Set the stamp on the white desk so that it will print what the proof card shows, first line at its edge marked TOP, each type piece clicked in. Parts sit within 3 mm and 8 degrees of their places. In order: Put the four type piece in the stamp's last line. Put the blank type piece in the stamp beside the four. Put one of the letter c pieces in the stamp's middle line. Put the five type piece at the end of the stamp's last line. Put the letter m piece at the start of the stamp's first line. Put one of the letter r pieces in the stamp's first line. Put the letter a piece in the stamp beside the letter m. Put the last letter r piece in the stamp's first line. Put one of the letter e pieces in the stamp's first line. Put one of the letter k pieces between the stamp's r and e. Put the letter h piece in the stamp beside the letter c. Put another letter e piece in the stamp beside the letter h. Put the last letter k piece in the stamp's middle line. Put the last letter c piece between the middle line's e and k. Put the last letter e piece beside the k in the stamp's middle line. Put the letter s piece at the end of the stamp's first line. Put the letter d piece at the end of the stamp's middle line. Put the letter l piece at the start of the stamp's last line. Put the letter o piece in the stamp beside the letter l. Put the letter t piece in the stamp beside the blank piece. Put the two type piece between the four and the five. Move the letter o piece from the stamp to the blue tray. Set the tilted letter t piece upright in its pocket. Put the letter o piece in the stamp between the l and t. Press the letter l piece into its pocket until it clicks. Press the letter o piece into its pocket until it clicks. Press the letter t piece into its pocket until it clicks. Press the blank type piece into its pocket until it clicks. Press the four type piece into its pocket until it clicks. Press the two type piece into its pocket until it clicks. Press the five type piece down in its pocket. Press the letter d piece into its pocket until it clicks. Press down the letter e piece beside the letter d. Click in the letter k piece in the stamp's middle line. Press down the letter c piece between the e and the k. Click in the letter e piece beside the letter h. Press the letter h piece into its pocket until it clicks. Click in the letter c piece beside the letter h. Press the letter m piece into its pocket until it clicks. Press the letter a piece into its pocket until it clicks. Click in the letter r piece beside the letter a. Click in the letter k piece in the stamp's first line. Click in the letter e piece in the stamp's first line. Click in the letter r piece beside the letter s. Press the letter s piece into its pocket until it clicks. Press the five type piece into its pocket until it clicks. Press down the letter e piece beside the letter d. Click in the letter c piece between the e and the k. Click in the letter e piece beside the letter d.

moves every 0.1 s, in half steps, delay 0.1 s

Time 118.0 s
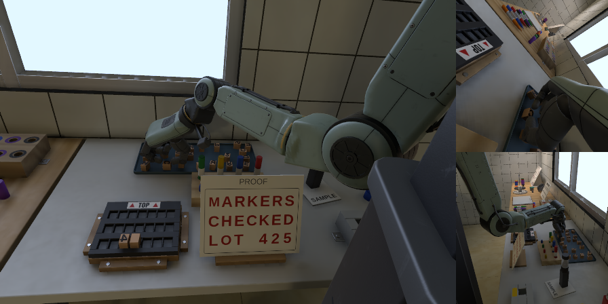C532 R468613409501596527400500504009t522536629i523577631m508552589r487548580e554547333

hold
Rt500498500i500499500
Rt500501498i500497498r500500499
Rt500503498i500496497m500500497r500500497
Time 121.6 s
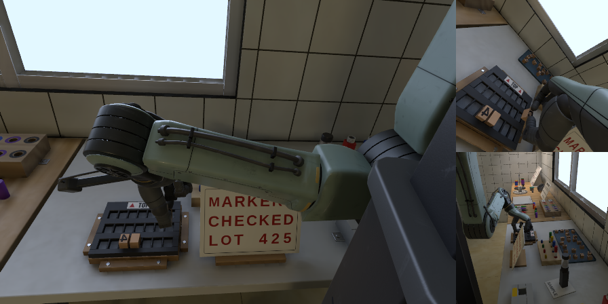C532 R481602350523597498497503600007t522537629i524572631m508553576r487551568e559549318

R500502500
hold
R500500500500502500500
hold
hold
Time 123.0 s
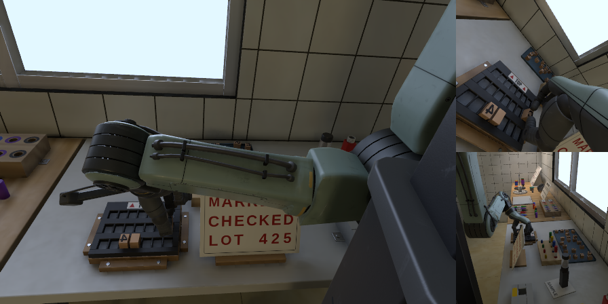C532 R481607350525597498497503600007t522537629i524572631m508553576r487551568e558549318

hold
hold
R500500500
hold
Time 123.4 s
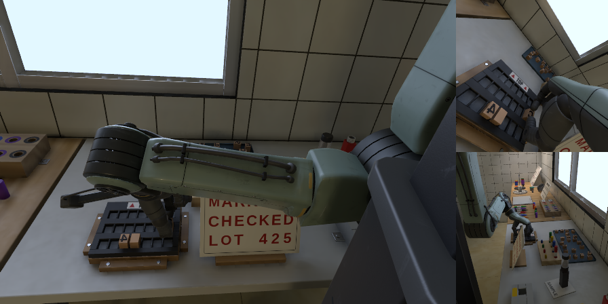C532 R481608350525597498497503600007t522537629i524572631m508553576r487551568e558549318

Rt501507497i501494498r500501500
Rt500502499i500498499
Rt500499500i500501500r500499500
Rr500499500
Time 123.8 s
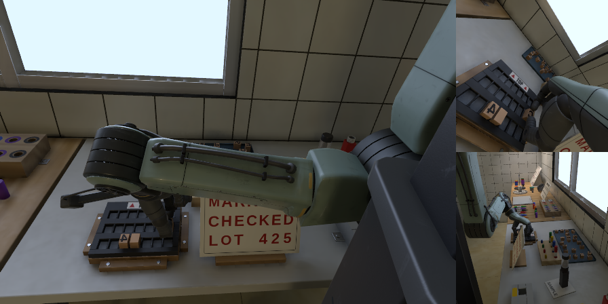C532 R481608350525597498497503600007t522537629i524573631m508553576r487551568e558549318

Rt500498500i500501500
Rt500498500i499504500m500499504r500499504
Rt500499500m500499508r500499506
Rt500501500m500499509r500499507
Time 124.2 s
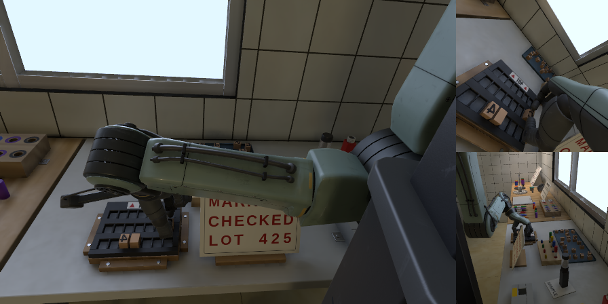C532 R481608350525597498497503600009t522535629i524574631m508553577r487550569e558549318

Rm500500507r500499507
R500494500m500500505r500499505
R499484504r500500503
R492474527499500504500r500500502
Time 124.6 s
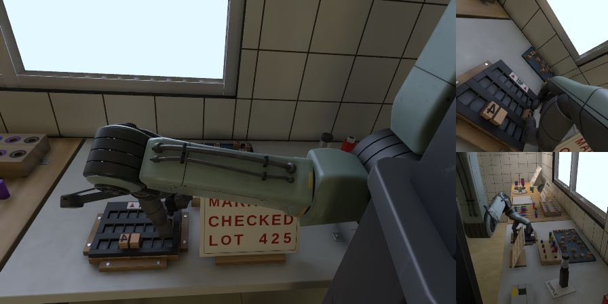C532 R481608350525597498497503600009t522536629i523577631m508552588r487548578e558549318

R484468555501502508500
R480474586501504514500m500500501
R480482610501506520500
R485490623503506521500
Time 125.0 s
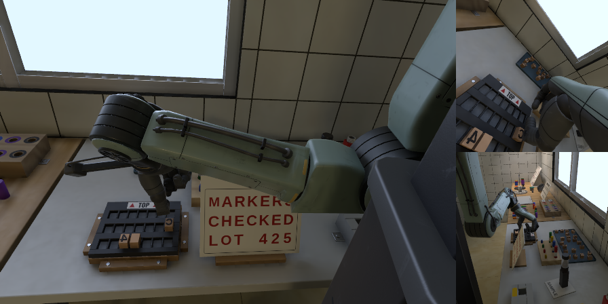C532 R478602359521598498497503600009t522536629i523577631m508552589r487548580e557548320

R491494625503506521500
R502500625504506522500
R511504624504506522500
R521508625504506522500
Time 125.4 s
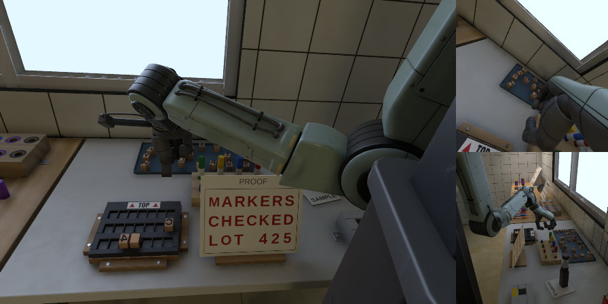C532 R475601389503600497502503600009t522536629i523577631m508552589r487548580e555548324

R530510623507506522500
R540516618507508522500
R548520612506508521500
R552526599504506520500
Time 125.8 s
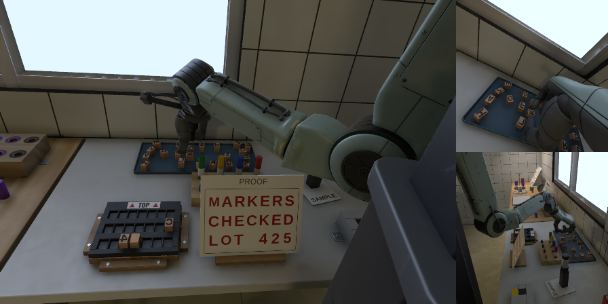C532 R480603413489599499506502600009t522536629i523577631m508552589r487548580e555548329

R548532582505506518500
R533536550505504512500
R516538522
R506528505
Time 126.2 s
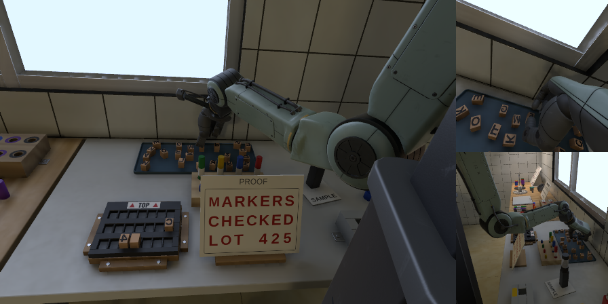C532 R490610434475597502510501599009t522536629i523577631m508552590r487548580e556547333

R502514501
hold
hold
hold
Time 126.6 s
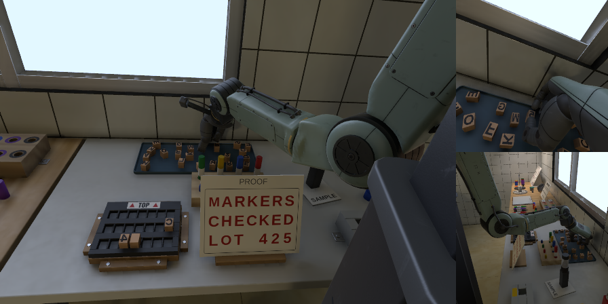C532 R490613435474597502510500599009t522536629i523577631m508552590r487548580e556547334

hold
hold
Rt500503500i500496500
Rt500504500i501494500
Rt500499500i501494500
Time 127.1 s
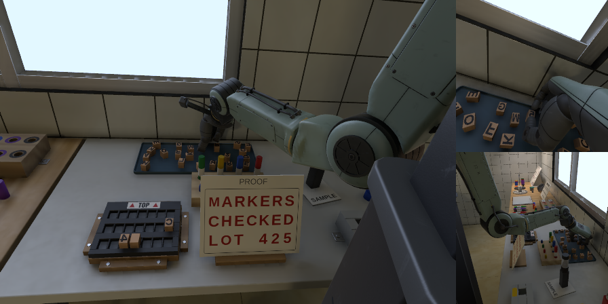C532 R490613435474597503510500599007t522538629i523575631m508552590r487548580e556547334

Rt500499499i500498499
Rt501503498i501497497m500500498r500500498
Rm500500497r500500497
Rt501505499i501496499m500500496r500500496
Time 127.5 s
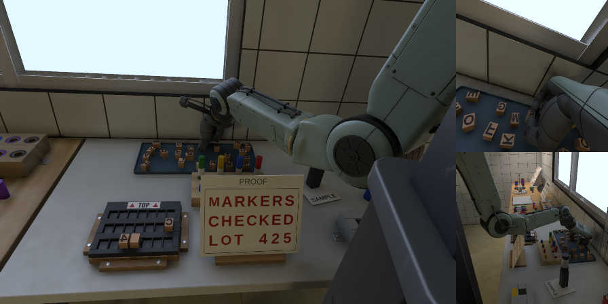C532 R490613435474597503510500599006t522537628i524573630m508552588r487548579e556547334

Ri500496499m500500496r500500496
Rt500505498i500495498m500500496r500500497
Rt500506498i501494497m500500496r500500497
Ri501493497m500500496r500501497
